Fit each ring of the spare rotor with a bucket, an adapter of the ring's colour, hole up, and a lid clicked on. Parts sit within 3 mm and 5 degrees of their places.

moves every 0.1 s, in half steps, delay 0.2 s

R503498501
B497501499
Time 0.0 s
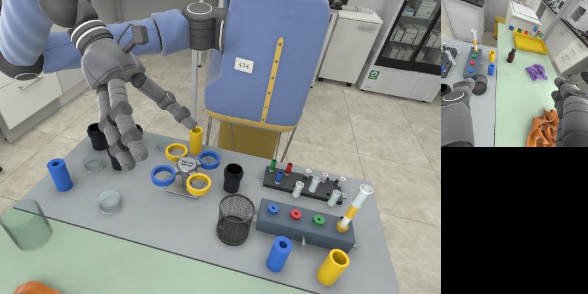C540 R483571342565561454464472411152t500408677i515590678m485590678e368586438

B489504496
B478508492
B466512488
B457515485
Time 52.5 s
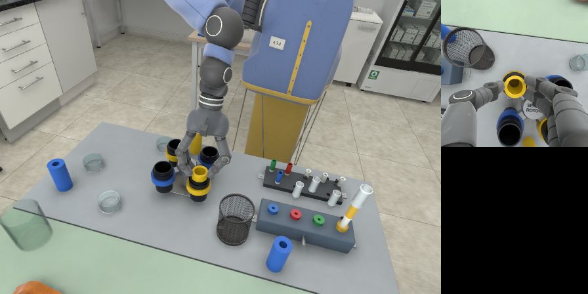C540 R499631383493596471402498519035t500470676i515528678m485527678e441518488

R503490501t500492500i500508500m500508500
R504476501t500490500i500510500m500512500
R511460495m500509500
R532452475
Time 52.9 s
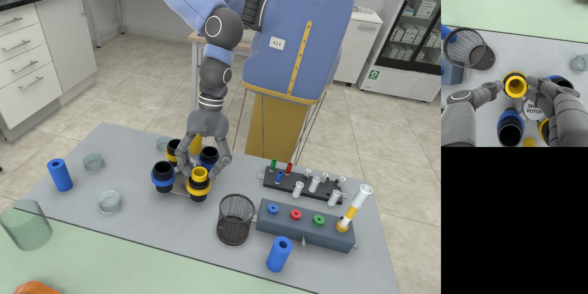C540 R499631383493596471402499519045t500465677i515533678m485533678e441518489

R555452454500498500500m500501500
R574468435500496500500
R582486426498496501500e574498435
R585496423498496501500
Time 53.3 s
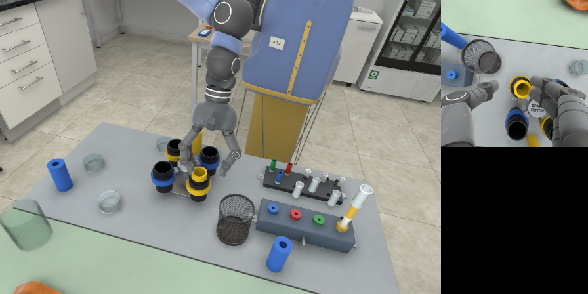C540 R505623378494596471402499518060t500458677i515540678m485541678e447514485

R584496426
R584500426496496499500
R586500425496496499500
R584500426
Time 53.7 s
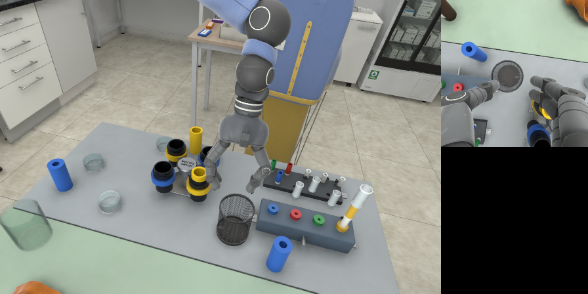C540 R522621362494596471401499516060t500458677i515541678m485541678e464514471

R586502425498496501500
R581512429496496499500
R573520438496496499500
R548530460
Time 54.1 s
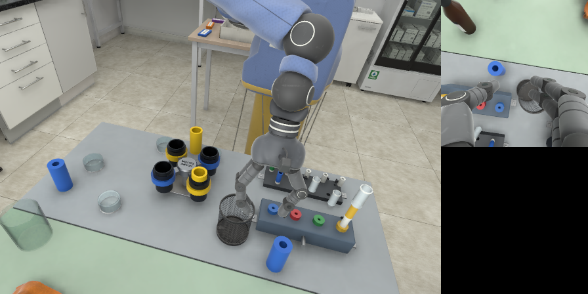C540 R537622347495595470401500514060t500458677i515541678m485541678e483518459

R525536480
R508528493
R503512501
R501502504
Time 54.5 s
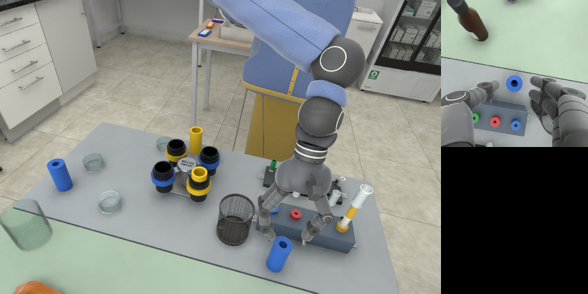C540 R550627336496595469401500512060t500458677i515541678m485541678e494524452

hold
hold
hold
hold
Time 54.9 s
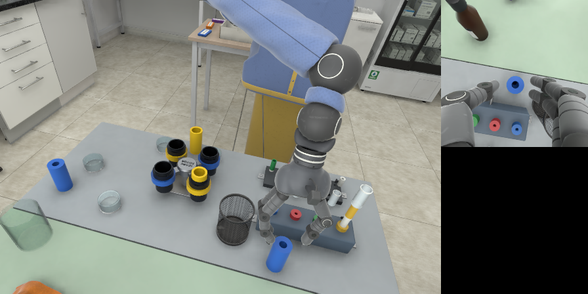C540 R551630335497595468401500511060t500458677i515541678m485541678e494525451

R501498502
R501498502
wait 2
R503512501t500504500i500496500m500496500
R501526502t500505500i500495500m500495500
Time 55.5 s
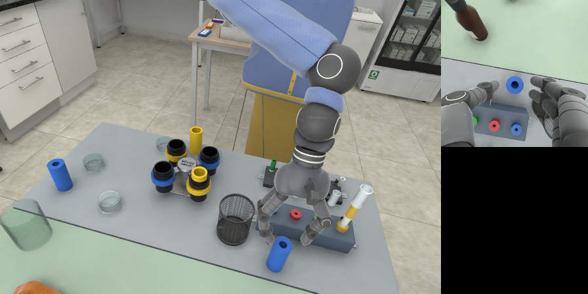C540 R550630336497595468401500511060t500458677i515541678m485541678e494525451

R501534502t500505500
R501530502t500505500i500495500m500495500
R503522501t500505500i500495500m500495500
R503514501t500505500i500495500
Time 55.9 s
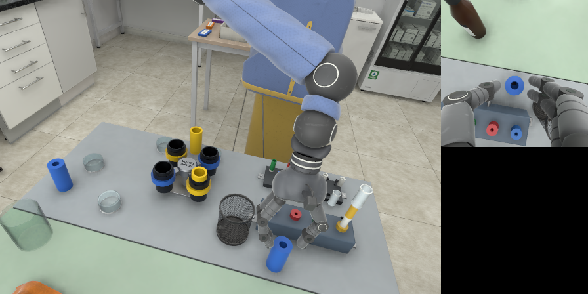C540 R550635336496595469401500512052t500462677i515537678m485537678e493528450

R504506501t500505500i500495500m500496500
Rt500505500i500495500m500496500
R503498501t500505500i500495500m500496500
Rt500502500i500499500m500496500
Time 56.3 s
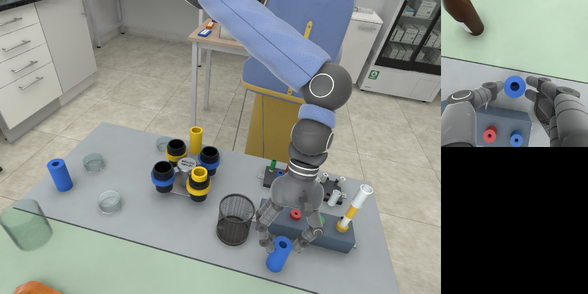C540 R550639336497595468401500511041t500468677i515531678m485532678e493530450

Rt500499500i500501500m500496500
Rt500505498i500497499m500498499
Rt500510497i500493498m500496498
Rt500508498i500494499m500497499
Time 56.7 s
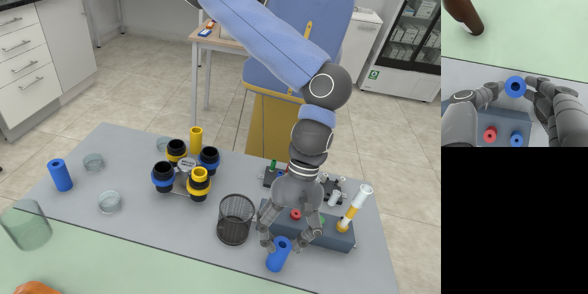C540 R550639336497595468401500511037t500470677i515529678m485529678e493530450

Rt500508498i500494499m500495499
Ri500493499m500494499
R503494501
R503476501i500493498
R503454501
R501428504
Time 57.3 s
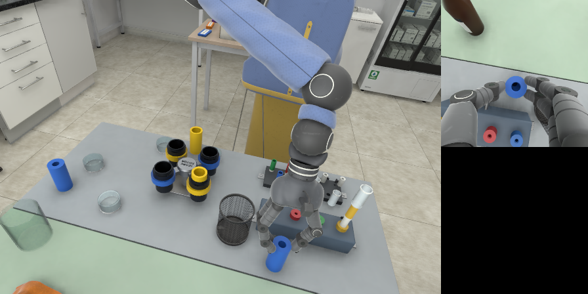C540 R550639336496595468401500511034t500472676i515529678m485529678e493530450

R499408509e507450517
R491396519
R487396531
R475406548t500508498
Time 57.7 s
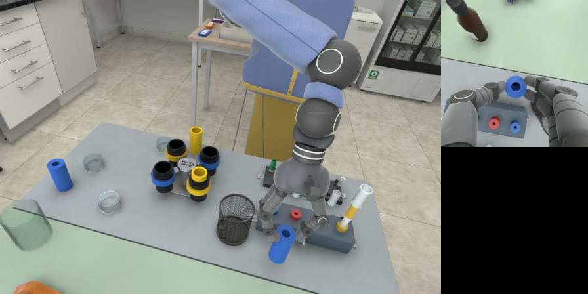C540 R550628336497595468401500512034t500472676i515528678m485529678e493522453

R463422564503502501500t500510497i500492498m500493498
R455442577502504499500t500511497i500491498m500492498
R451458586
R447480592503502501500
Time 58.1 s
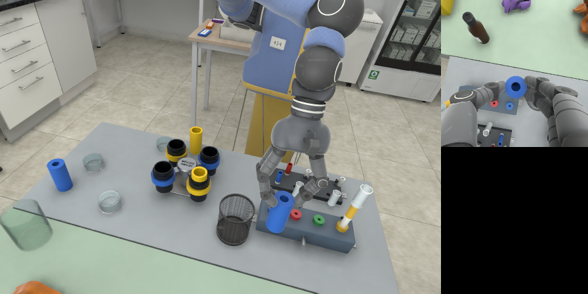C540 R544606346496595468401500512034t500472676i515528678m485529678e486509462

R446492596503502501500
R446504596
R444508595503504501500e423498562
R444512597e427500562
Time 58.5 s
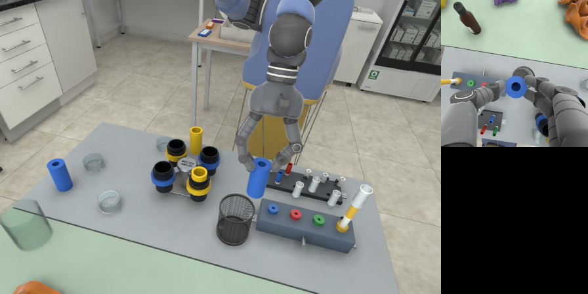C540 R534601362495595468401500514034t500472676i515528678m485529678e468504475

R448514596e427504562
R448512594502502499500e426508565
R446512594e429510568
R447512592504504499500e433510569
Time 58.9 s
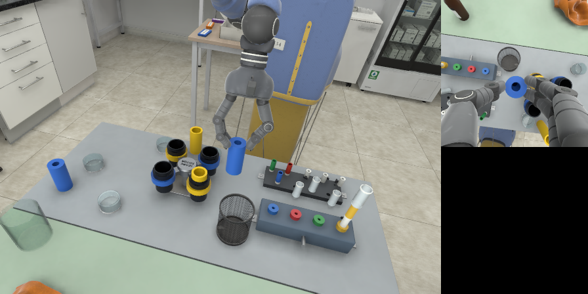C540 R522603382495595468401500516034t500472676i515528678m485529678e452503489

R453512586
R464512566503502501500
R475514548
R491512524
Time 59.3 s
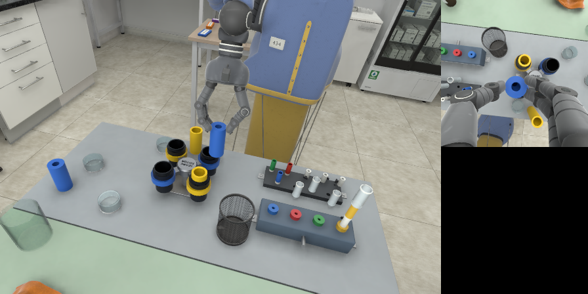C540 R509606403495595469402500518034t500472676i515528678m485529678e438504504

R499508509
hold
hold
hold
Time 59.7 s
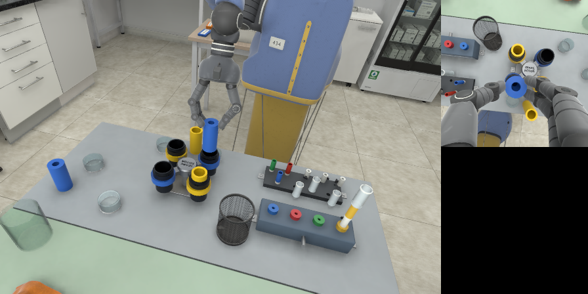C540 R505609409494595469402500518034t500472676i515528678m485529678e433506508

hold
hold
R504496501
hold
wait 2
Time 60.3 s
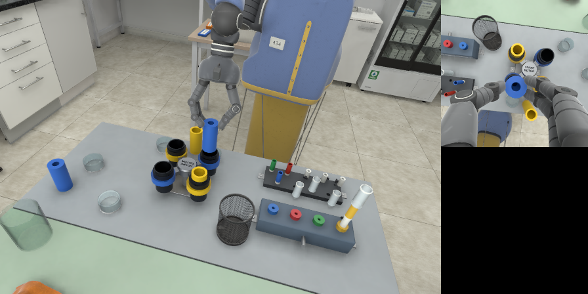C540 R505609409494595470402499518034t500472676i515528678m485529678e434506508

R506502500
R508508500499500503500
R508516500
R504524501
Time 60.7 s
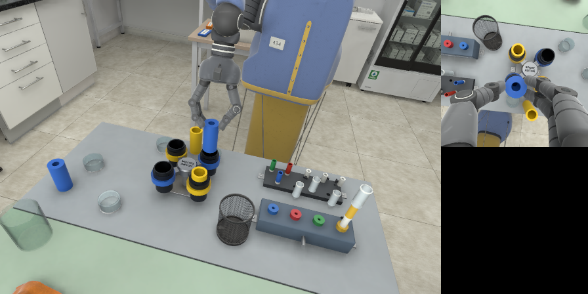C540 R505609409494595470402499518034t500472676i515528678m485529678e434506507

R503544501
R503564503e490536482
R503572501e490540480
R503568501e490542480
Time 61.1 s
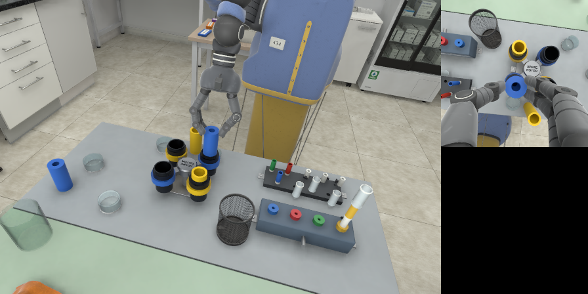C540 R506617409493595469402498518034t500472676i515528678m485529678e434509505

R503554503e489536485
R505536503e493526490
R504514501
hold
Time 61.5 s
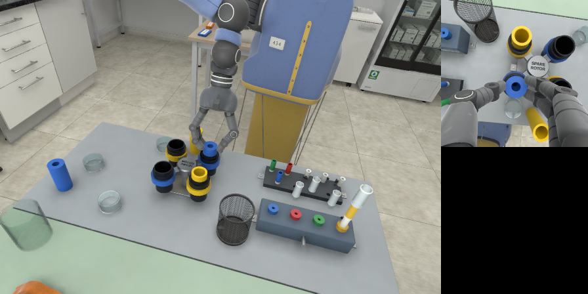C540 R505630409493595470402498518034t500472676i515528678m485529678e433516500

R504502501i500490497m500491498
hold
Rt500507498i500492498m500493499
R504500501t500503499i500497499m500498499
Rt500499500i500501500m500501500
Rt500498500i500502500m500502500
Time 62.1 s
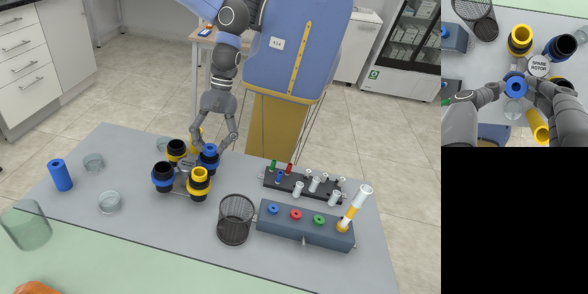C540 R505632409492595469402498518034t500472676i515529678m485529677e433517499

R503498501t500497500i500503500m500503500
R503496501t500496500i500504500m500505501
R503492503t500488500i500510500m500513501
R500480506m500512501
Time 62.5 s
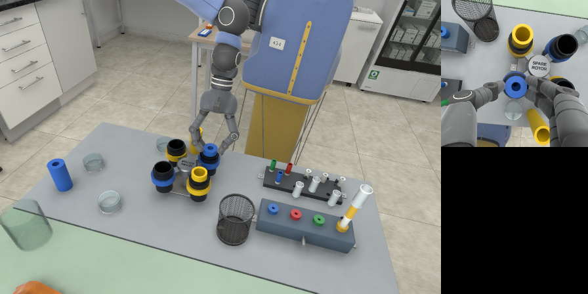C540 R506632409493595469402498518040t500469676i515531678m485531677e433517499

R496466514500502500500m500506500
R487466540500504500500m500501500
R478474563500508500500m500498500
R469492583501510497500
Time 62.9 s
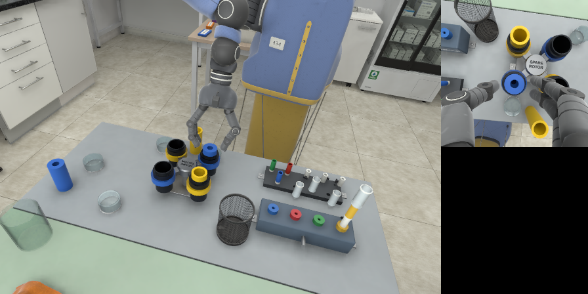C540 R505628411493595469402499519060t500458676i515540678m485542678e432515502

R467504588501510497500m500499500e456508568
R468508585502508499500
R474508577504508499500
R479512561504508499500
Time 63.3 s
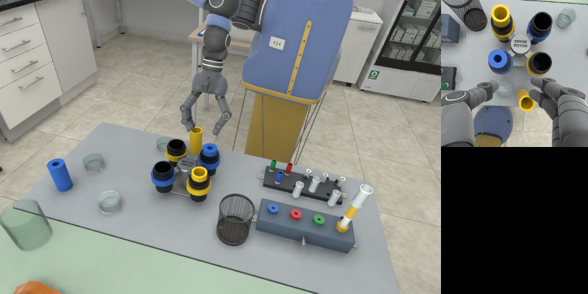C540 R497627428492595470403500525060t500458676i515541678m485541678e424515515

R485512540
R494510521
R499506509
R503502503
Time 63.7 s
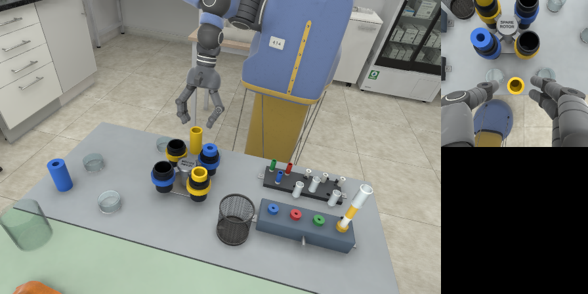C540 R493629440492595471404500529060t500458676i515541678m485541678e418517524

hold
hold
hold
R504512501t500505500i500495500m500495500
R504526501
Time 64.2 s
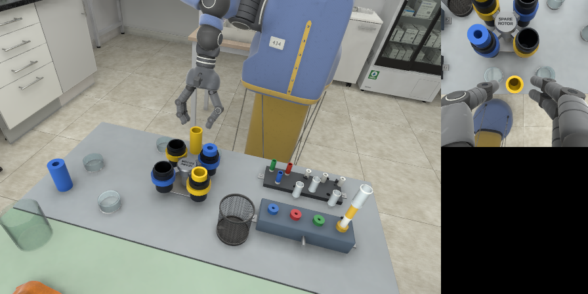C540 R493630440491595472404500529060t500458676i515541678m485541678e417518525

R504534501t500505500i500495500m500495500e497518490
R504530501t500505500i500494500m500495500
R504520501t500505500i500494500m500495500
R503514501t500505500i500494500m500495500
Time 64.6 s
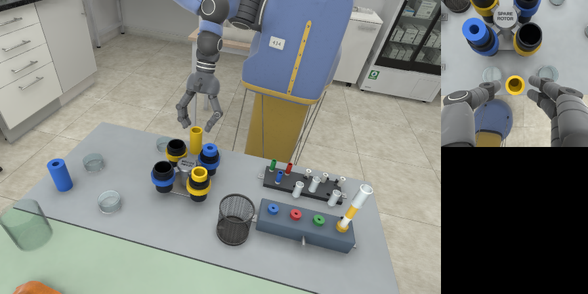C540 R493635440491596472404500529052t500463677i515536678m485537678e417520523

Rt500505500i500494500m500495500
Rt500505500i500494500m500495500
Rt500505500i500494500m500495500
Rt500499500i500500499m500495500
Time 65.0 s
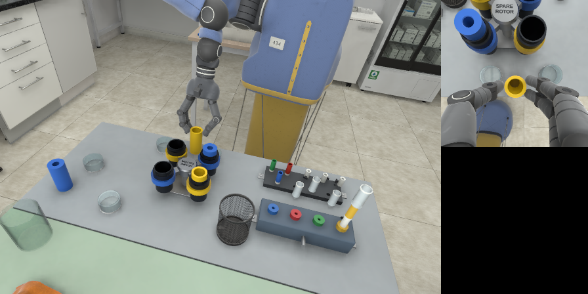C540 R493639440491596472404500529039t500469677i515530678m485531678e417522521

Rt500503499i500497499m500498499
Rt500508498i500494498m500496499
Rt500513497i500491498m500494498
Rt500510497i500493498m500494498
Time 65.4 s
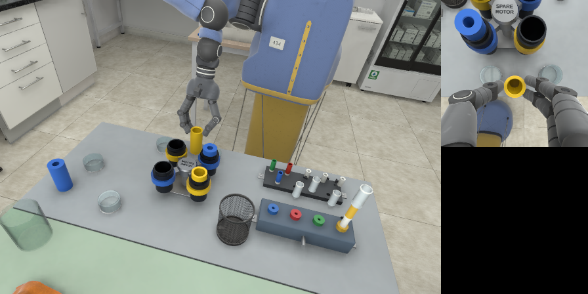C540 R493639440491595472404500529037t500469677i515528678m485527678e417522521

Ri500492498
hold
R503494501
R503478501
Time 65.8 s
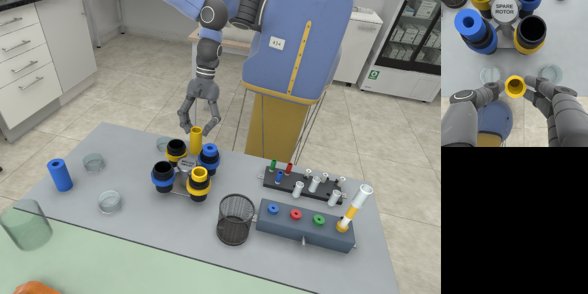C540 R493639440491595472404500529034t500471677i515528678m485528678e417522521

R503454501
R502428499
R500408494500502500500e506456534
R495398485m500493498e510452532
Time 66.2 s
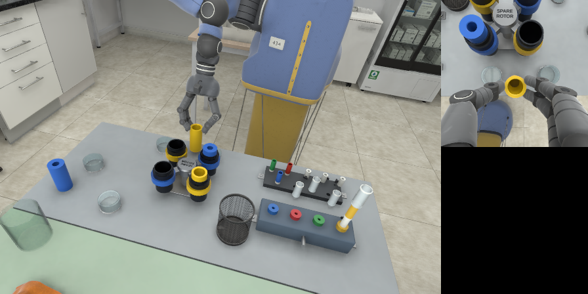C540 R493635440491595472404500529034t500471676i515528678m485528678e417520523

R487398471502502499500t500510497i500491498m500492498e515452529
R474414449504504499500t500511497i500490498e526442521
R460434433m500491498e526454504
R455458422502502499500e517482486
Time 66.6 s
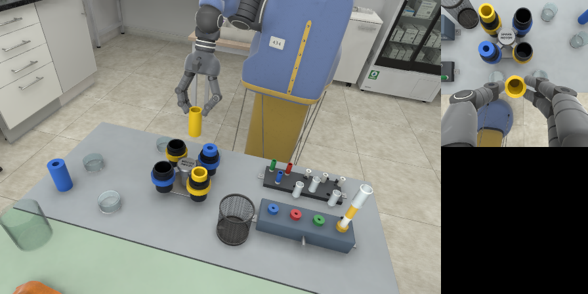C540 R492617438491595471405500530034t500471676i515528678m485528678e420509529

R455480422502502499500t500512496i500490497e509502474
R464504438
R478516463499502503500
R493514485
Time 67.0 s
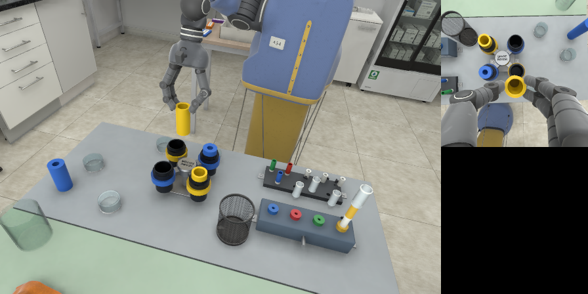C540 R482605421492596475405501532034t500471676i515527678m485527678e424503527

R501506497
R505500503498500501500
R503500503
hold
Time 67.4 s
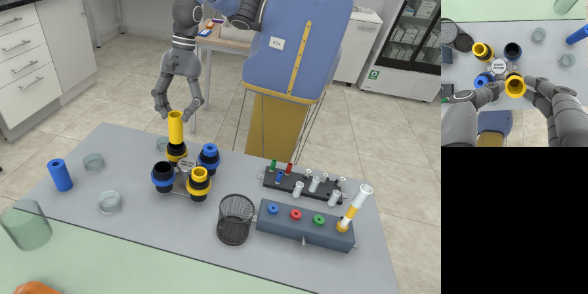C540 R478608416491596475406500533034t500471676i515527678m485527678e425505524

hold
R506500498
R508506498499500503500
R506516498
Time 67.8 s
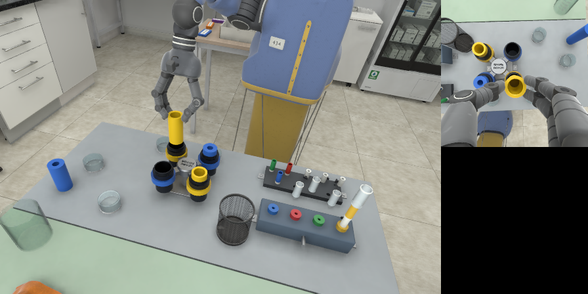C540 R478609416491596474406500533034t500471676i515527678m485527678e424505524

R504526501
R503544501
R503564501e488534483
R503572501e490536480
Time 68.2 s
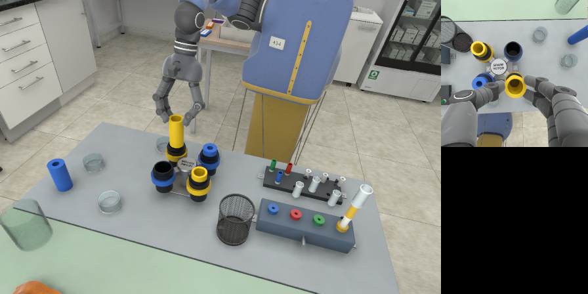C540 R479612415490596474406500533034t500471676i515527678m485527678e424507522

R503568503e488538483
R503552503
R503536503
R503516501
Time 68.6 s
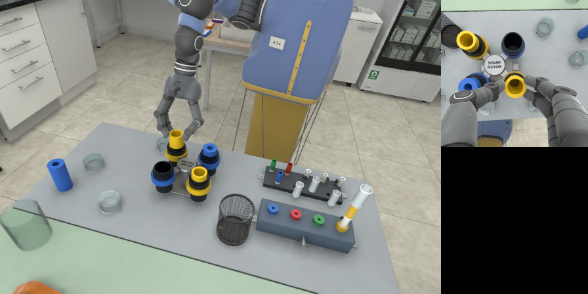C540 R479625415490596474406499533034t500471676i515527678m485527678e423513518

hold
hold
hold
Rt500506499i500495499m500496499
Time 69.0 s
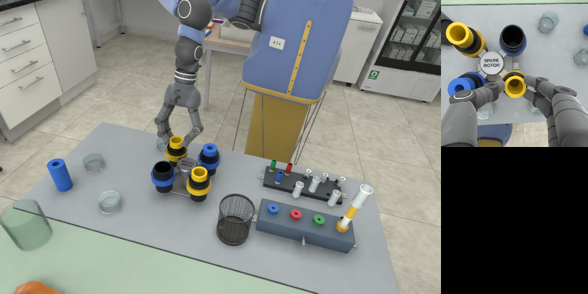C540 R479632416490596474406499533034t500471676i515527678m485527678e422516517

R504498499t500499500i500499500m500499500
Rt500498500i500501500m500501500
Rt500498500i500503500m500503500
R503496501t500497500i500504500m500504500
R503492501t500493500i500509500m500509501
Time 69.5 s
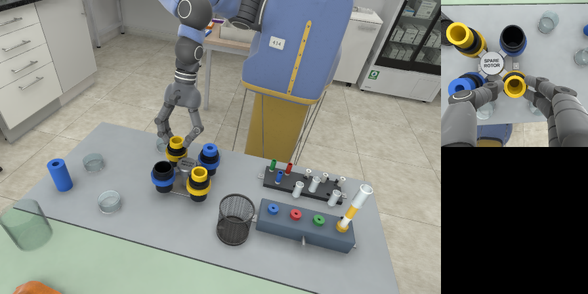C540 R479632415490596474406499533037t500469677i515528679m485528678e422516517

R500474500t500490500i500511500m500513501
R493458498m500510500
R465450490500502500500m500505500
R435456480500504500500e489494531
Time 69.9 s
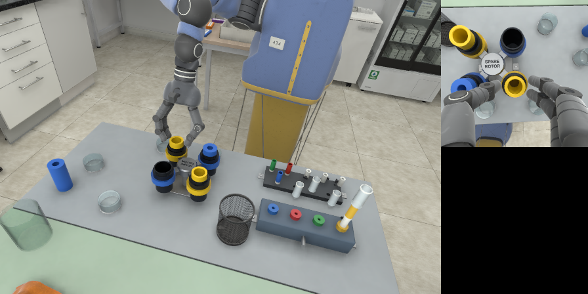C540 R478629415491596474406500533055t500461677i515538679m485538679e422515517

R412476473498504501500e484504530
R400494468499504503500
R396504468499504503500
R396506468499506503500
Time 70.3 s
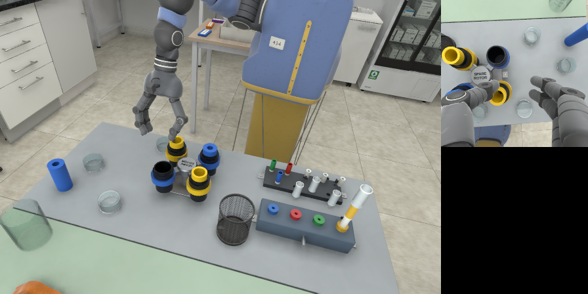C540 R463622411490596473406500535060t500458677i515541679m485541678e420513523

R398506469496506501500
R399506471496504501500e487522506
R399506471497504503500
R398506467497504503500
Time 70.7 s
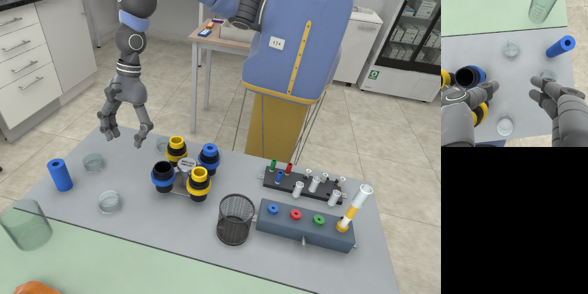C540 R440624403489596473408500539060t500458677i515541679m485541678e416518526

R396508468499506503500
R396508468499506503500
R400506468497504503500
R411506471497504503500e500520481
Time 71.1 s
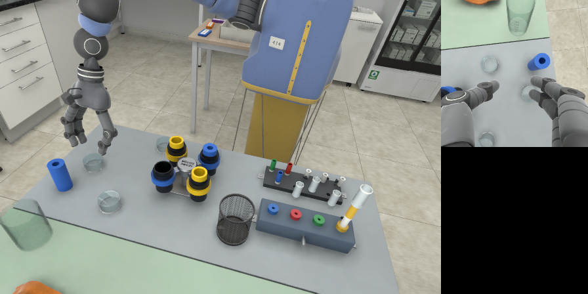C540 R421626397488595473409500541060t500458677i515541679m485541678e415522526

R431508480497504503500e502516480
R453510485
R479506492
R495504497
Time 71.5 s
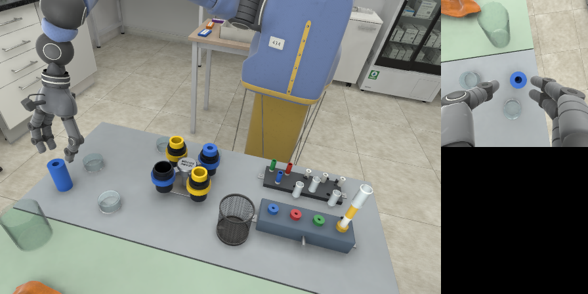C540 R401628391487595472410500544060t500458677i515541679m485541678e415525522

hold
hold
hold
R504512499t500505500i500494500m500495500
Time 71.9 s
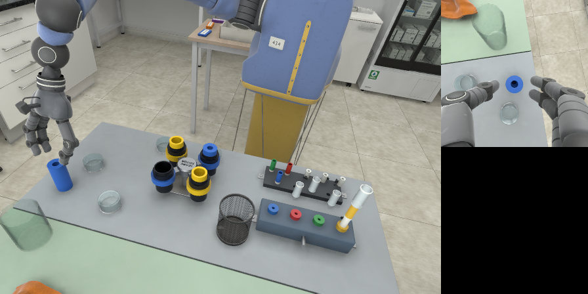C540 R397630389486595472410500544060t500458677i515541679m485541678e415527521

R503526497
R502534499t500505500i500494500m500494500
R502528499t500505500i500494500m500494500
R503522501t500505500i500494500m500494500
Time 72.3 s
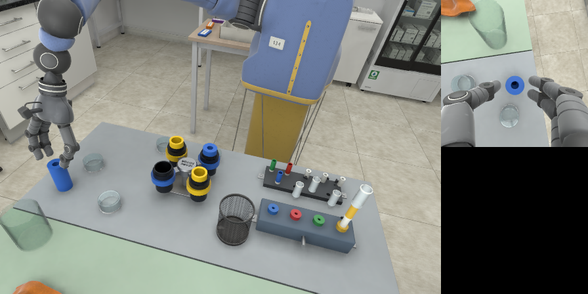C540 R397634389486595472410500544052t500462677i515536679m485537678e415528520

R504514501t500505500i500494500m500494500
Rt500505500i500494500m500494500
Rt500505500i500494500m500494500
R503496501t500501500i500493500m500499500
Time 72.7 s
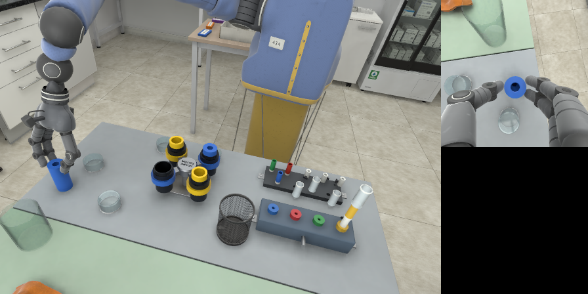C540 R397639389486595472410500544040t500468677i515530679m485530678e414531520

Rt500503499i500497499m500497499
Rt500508498i500495498m500494498
Rt500512496i500493497m500491497
Rt500510497i500494498m500493498
Ri500493498m500493498
